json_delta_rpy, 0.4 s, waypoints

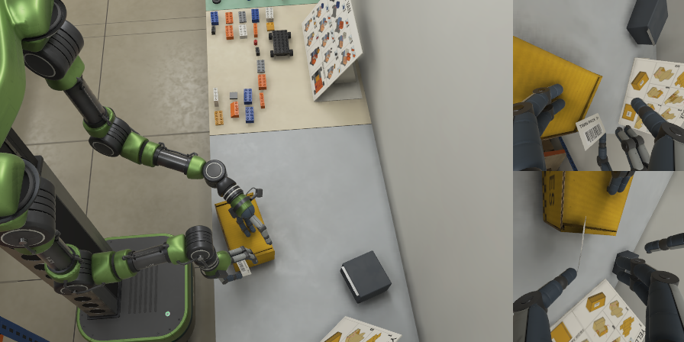R 508 -186 945, 69 14 -71, 59 47 66, 57, tips 0 -40 145, 12 34 147, -12 34 147. L 555 -86 937, 38 -54 -75, 47 -58 66, 96, tips 0 56 145, 12 -58 146, -12 -56 146. Base. Camera 544 -686 2419, 1 49 -87, 100 -7 -3

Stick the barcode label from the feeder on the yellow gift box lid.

{"right": {"position": {"x": 1.8, "y": -11.7, "z": 1.6}, "rotation": {"roll": -0.1, "pitch": 0.0, "yaw": -0.1}, "grip": 0.44, "thumb": {"thumb_x": 0.0, "thumb_y": 2.3, "thumb_z": 0.9}, "index": {"index_x": 0.0, "index_y": 1.0, "index_z": 0.0}, "middle": {"middle_x": 0.0, "middle_y": 0.9, "middle_z": 0.0}}, "left": {"position": {"x": -0.3, "y": -2.9, "z": -3.6}, "rotation": {"roll": -0.8, "pitch": 0.4, "yaw": 0.0}, "grip": 0.78, "thumb": {"thumb_x": 0.0, "thumb_y": -0.2, "thumb_z": 0.0}, "index": {"index_x": 0.0, "index_y": -4.5, "index_z": 0.0}, "middle": {"middle_x": 0.0, "middle_y": 0.5, "middle_z": -0.1}}, "base": {"forward": 0.0, "left": -0.1, "turn_left": 0.0}}
